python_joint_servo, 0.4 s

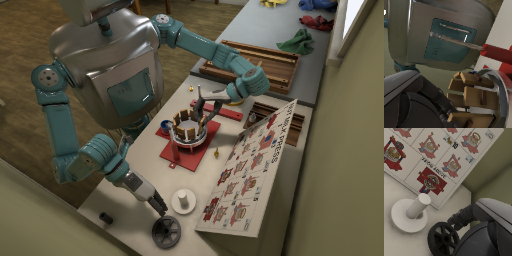R joints 54 25 -18 111 31 -102 19, 587 -218 873, 0 1 -100, 98 17 0, 96, tips 15 -12 123, 21 105 125, 4 106 125. L joints 86 25 -54 71 124 -105 -114, 513 86 933, 0 -54 -84, 92 32 -20, 3, tips 15 -37 124, 21 -55 125, 4 -55 126. Torso joints 180. Base. Camera 862 -243 1482, -49 39 -78, 68 73 -6
right.servo_j([0.945, 0.428, -0.315, 1.930, 0.539, -1.774, 0.324])
right.gripper.move(0.096)
right.move_thumb(0.015, -0.012, 0.123)
right.move_index(0.021, 0.105, 0.125)
right.move_middle(0.004, 0.106, 0.125)
left.servo_j([1.503, 0.443, -0.947, 1.234, 2.156, -1.830, -1.985])
left.gripper.move(0.003)
left.move_thumb(0.015, -0.037, 0.124)
left.move_index(0.021, -0.055, 0.125)
left.move_middle(0.004, -0.055, 0.126)
torso.move(0.180)
base.move(0.000, 0.000, 0.000)

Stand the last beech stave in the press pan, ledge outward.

right.move_index(0.021, 0.106, 0.124)
left.servo_j([1.496, 0.427, -0.942, 1.198, 2.167, -1.852, -2.019])
left.gripper.move(0.000)
left.move_thumb(0.016, -0.051, 0.120)
left.move_index(0.020, -0.047, 0.122)
left.move_middle(0.004, -0.050, 0.123)
